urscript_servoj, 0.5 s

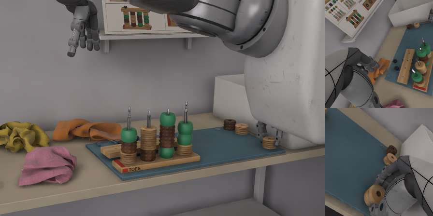R joints 54 74 -97 120 11 -49 99, 559 -313 835, 0 0 -100, 100 0 0, 34, tips 14 25 134, 26 75 135, 7 75 135, -11 44 68. L joints 89 89 -85 131 86 -44 26, 570 261 1130, 0 0 -100, -77 64 0, 104, tips 9 10 133, 25 -112 135, 6 -113 135, -11 -113 131. Torso joints 763. Base. Camera -527 632 1288, 86 -45 -25, -46 -89 3
servoj([0.9424, 1.2865, -1.6954, 2.0904, 0.1979, -0.8578, 1.7333]) # right
rq_move(171) # right
set_thumb([0.014, 0.025, 0.134]) # right
set_index([0.026, 0.075, 0.135]) # right
set_middle([0.007, 0.075, 0.135]) # right
set_ring([-0.011, 0.044, 0.068]) # right
servoj([1.5495, 1.5599, -1.4761, 2.2804, 1.4973, -0.7707, 0.4543]) # left
rq_move(0) # left
set_thumb([0.009, 0.010, 0.133]) # left
set_index([0.025, -0.112, 0.135]) # left
set_middle([0.006, -0.113, 0.135]) # left
set_ring([-0.011, -0.113, 0.131]) # left
set_torso([0.763])
set_base([0.000, 0.000, 0.0000])

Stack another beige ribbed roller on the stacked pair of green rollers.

servoj([1.1287, 1.2328, -1.6956, 2.2566, 0.3742, -1.0657, 1.7291]) # right
rq_move(208) # right
set_thumb([0.015, 0.040, 0.131]) # right
set_index([0.025, 0.067, 0.133]) # right
set_middle([0.006, 0.067, 0.133]) # right
set_ring([-0.011, 0.045, 0.062]) # right
servoj([1.5517, 1.5594, -1.4754, 2.2789, 1.5011, -0.7725, 0.4525]) # left
set_torso([0.762])
set_base([0.000, 0.000, 0.0003])
